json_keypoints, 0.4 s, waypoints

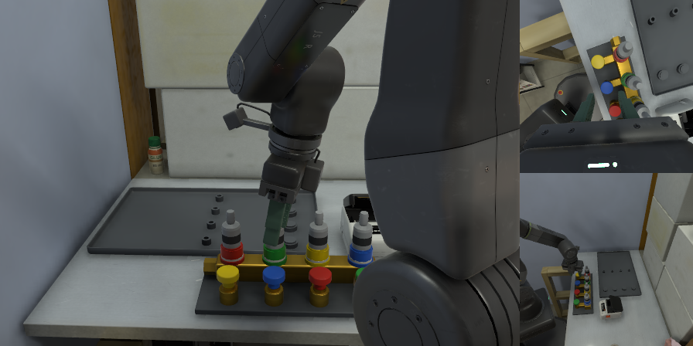R 361 37 893, 10 14 -99, 81 -58 0, 44. Base. Camera -186 249 1228, 87 -30 -39, -33 -94 -1
{"arm": {"points": [349.4, 20.6, 1011.3, 335.5, 56.0, 893.2, 387.2, 19.0, 893.1]}, "base": [0.0, 0.0, 0.000]}

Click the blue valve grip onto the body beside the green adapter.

{"arm": {"points": [359.7, 33.9, 1071.2, 333.9, 52.9, 951.3, 385.5, 15.8, 951.1]}, "base": [-0.1, 0.0, 0.000]}
